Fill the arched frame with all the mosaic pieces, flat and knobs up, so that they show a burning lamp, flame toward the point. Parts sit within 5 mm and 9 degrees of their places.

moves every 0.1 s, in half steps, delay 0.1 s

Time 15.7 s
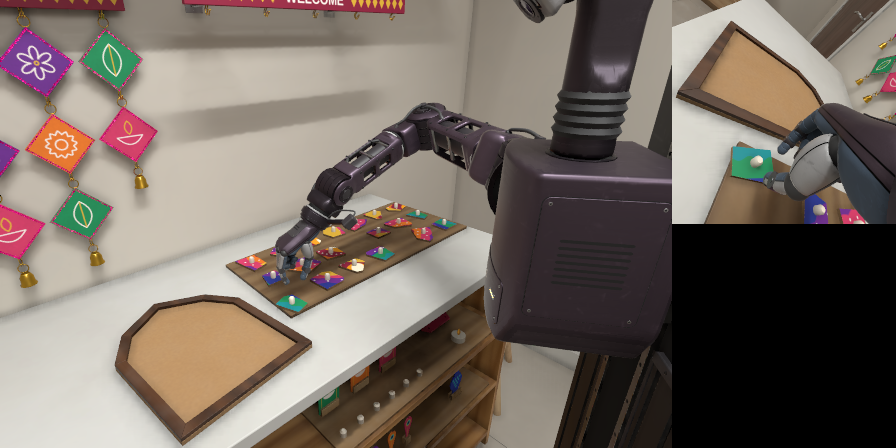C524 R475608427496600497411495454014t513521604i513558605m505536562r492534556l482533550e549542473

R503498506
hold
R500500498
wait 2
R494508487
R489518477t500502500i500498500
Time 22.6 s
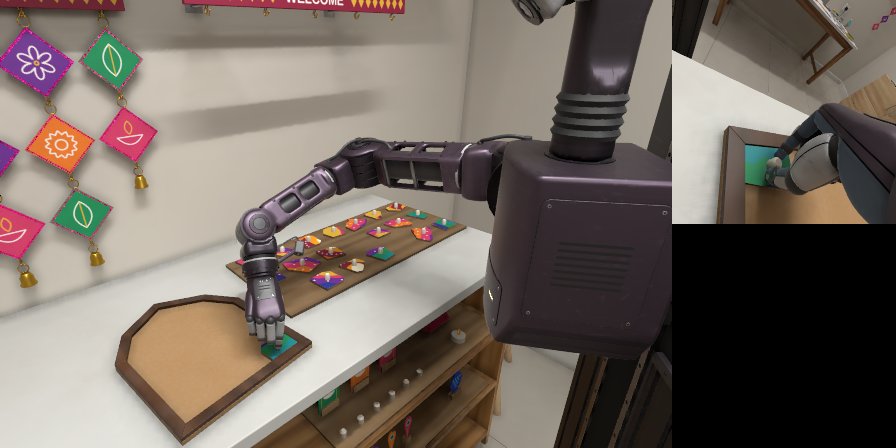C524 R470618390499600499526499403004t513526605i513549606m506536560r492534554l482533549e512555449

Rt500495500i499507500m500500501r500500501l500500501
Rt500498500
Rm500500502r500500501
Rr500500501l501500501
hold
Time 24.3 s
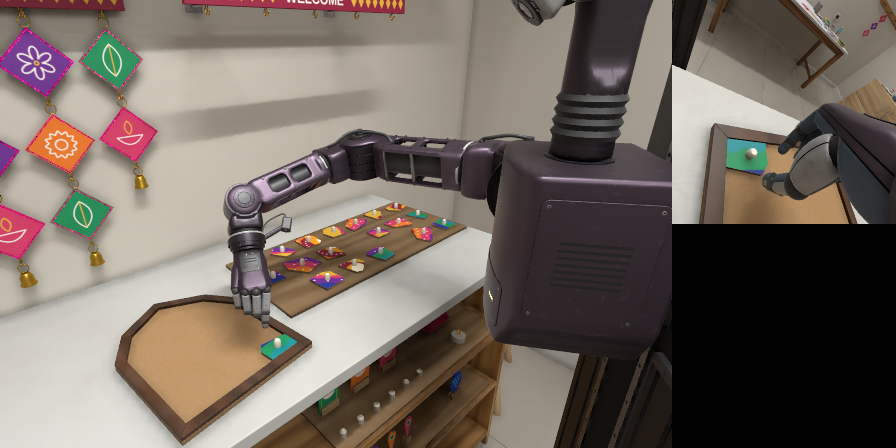C524 R465607394501600496526496404014t513521605i513558606m506536562r492534555l482533550e511551449

R501500510500510500500
R501500522500522500500
R502498538500534500500
R501498550500544500500
R501498561500552500500e554486549
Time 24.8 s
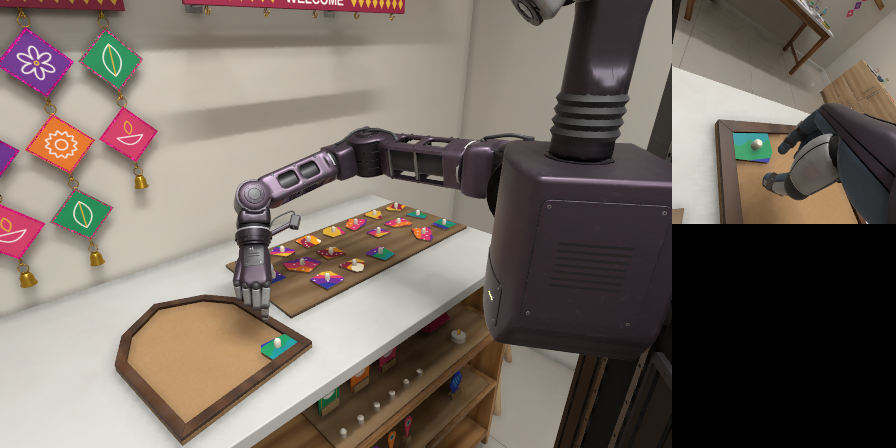C524 R465608400500600496508496400014t513521605i513558606m506536562r492534555l482533550e515551453

R501500564500556500500e555482546
R502500566500560500500
R502498566500560500500
R502498568500560500500
R502498566500560502500
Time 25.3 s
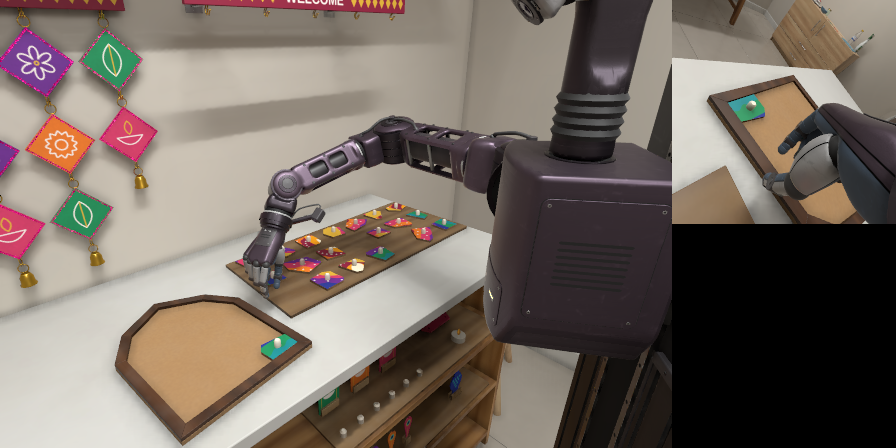C524 R464608417498600496457495410014t513521605i513558606m506536562r492534555l482533550e530548465

R502500566502560500500e546478522
R502498566500560500500e543474518
R500498567500558500500
R502498566500558500500
R502500566500560500500e532498511
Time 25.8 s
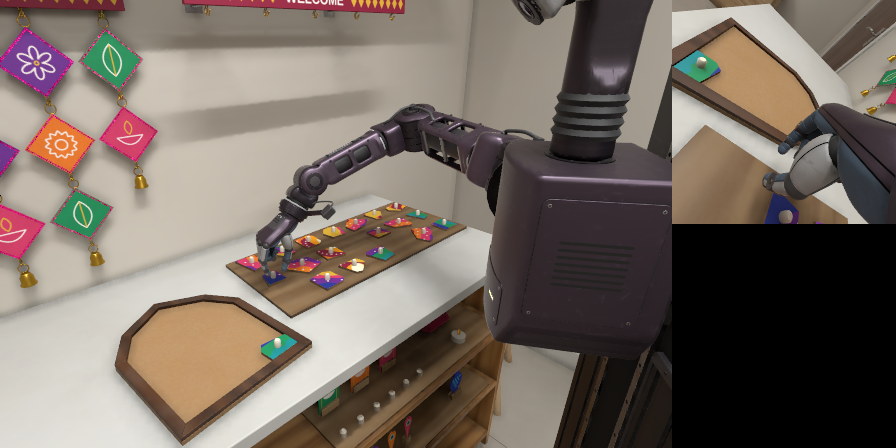C524 R464608436496600497416495445014t513521605i513558606m506536562r492534555l482533550e542542471

R499498565500558500500
R500500559500552500500
R501498548502544500500
R501498532502530500500
R499498518500520500500
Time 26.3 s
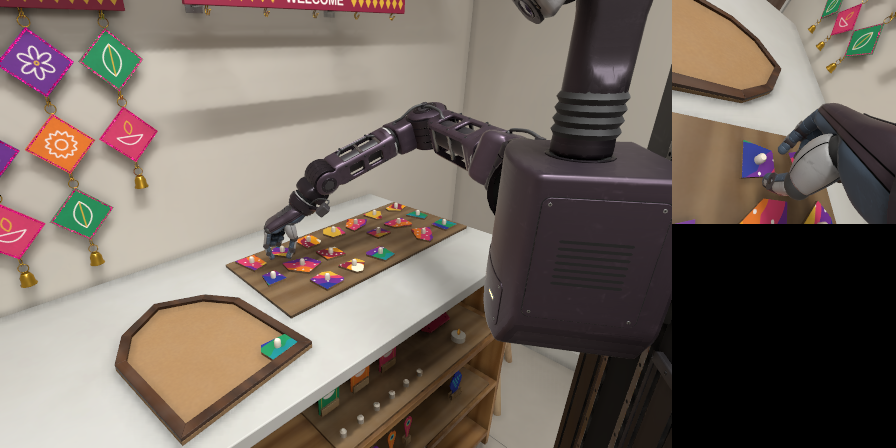C524 R464607451495600499401495488014t513521605i513558606m506536562r492534555l482533550e549542473

R499500508500510500500
hold
hold
hold
R492510489
R483520480t500501500i500499500
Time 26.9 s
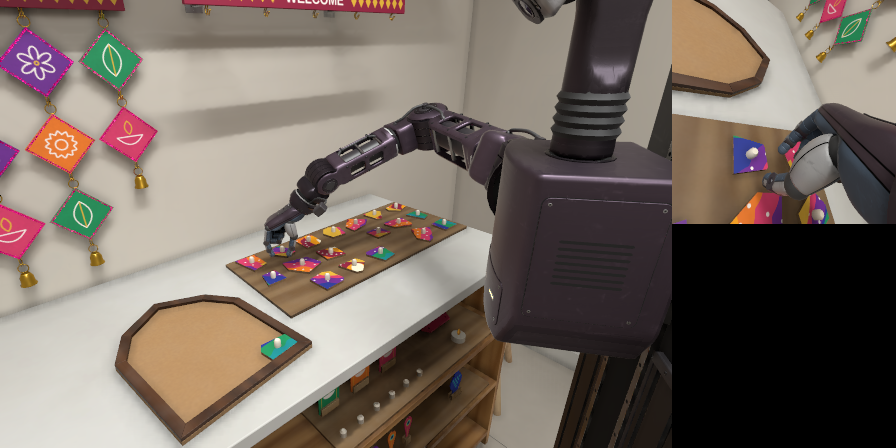C524 R464608453495600500400495494014t513521605i513558606m506536562r492534555l482533550e550542473

R477526479
R479530481t500502500i500498500
R488530488t500504499i500497499m500500499r500500499l500500499
R495528493t500501500i500498500m499500500r500501500l500501500
R499522496r500500501l500501500
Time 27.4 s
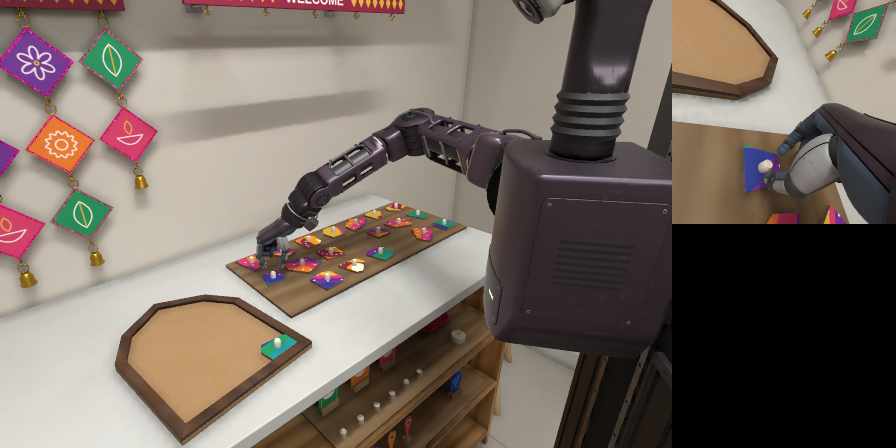C524 R460615449496600500400496494011t513523605i513556605m506536562r492534555l482533550e543545471

R500514498r500500501l500500501
R502506498
hold
hold
Rt500506500i501494500l500500499
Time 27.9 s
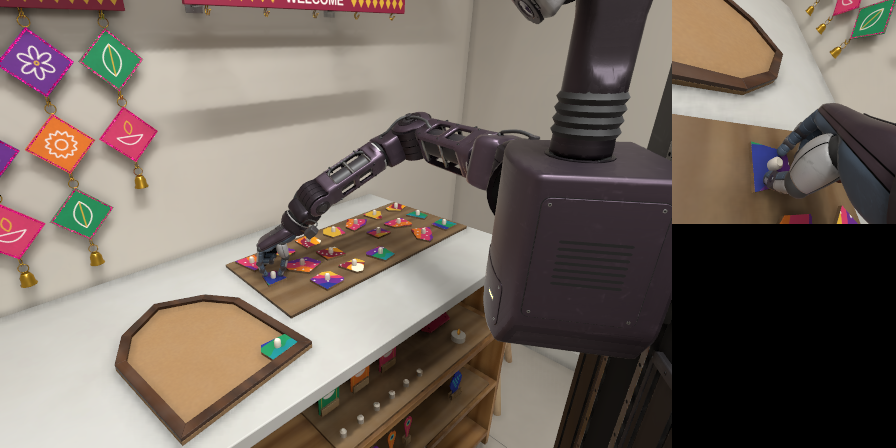C524 R459618449495600500400495494011t513523605i513556606m505536562r492534556l482533551e542547471

hold
Rt500506500i500493500
Rt500506500i500494500
Rt500503499i500496499r500500499
Rm501500499
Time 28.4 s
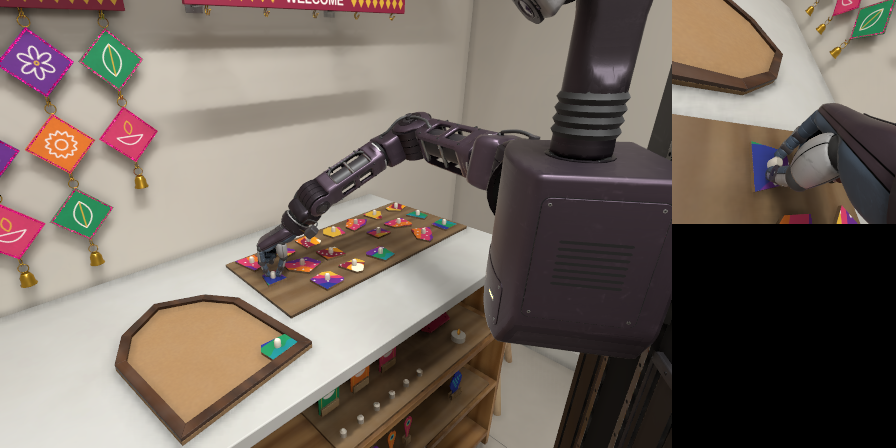C524 R459618449495600500400495494003t513528605i513550607m505536562r492534556l482533550e542547471

Rm501500498r500500498l500500499
R500492498
R500484498e502484500
R502474498
R502466498
